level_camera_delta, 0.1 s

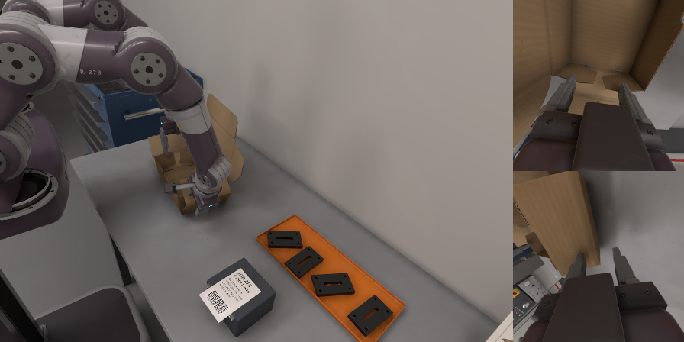R -117 598 642, -27 86 43, 44 51 -74, 51. L -229 595 921, 1 100 0, -85 1 -53, 80. Base. Camera 683, 6 59 81, 100 -9 0

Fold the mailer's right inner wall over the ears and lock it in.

R483497527500499499501 L499502500500500500499
